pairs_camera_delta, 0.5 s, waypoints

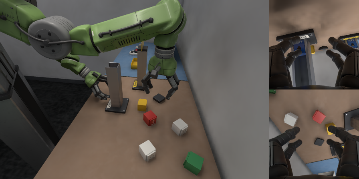R 96 5 498, 2 77 64, -90 -26 35, 64, tips 18 -40 146, 18 40 147, -18 40 147, -18 -40 146. L -142 13 718, 72 62 32, 31 -70 64, 64, tips 18 40 147, 18 -40 147, -18 -40 147, -18 40 147. Base. Camera 492, -1 -80 -60

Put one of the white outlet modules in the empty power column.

R: position x=-31 y=+133 z=-45 rotation rx=+3.1 ry=-41.4 rz=-30.8 grip=+1 index index_x=+0 index_y=+0 index_z=+0 middle middle_x=+0 middle_y=+0 middle_z=+0 ring ring_x=+0 ring_y=-1 ring_z=+0 | L: position x=-8 y=-81 z=-59 rotation rx=-0.1 ry=+0.0 rz=+0.0 grip=+1 thumb thumb_x=+0 thumb_y=+1 thumb_z=+0 index index_x=+0 index_y=+0 index_z=+0 middle middle_x=+0 middle_y=+0 middle_z=+0 ring ring_x=+0 ring_y=+0 ring_z=+0 | base forward=+0 left=+0 turn_left=+0.0
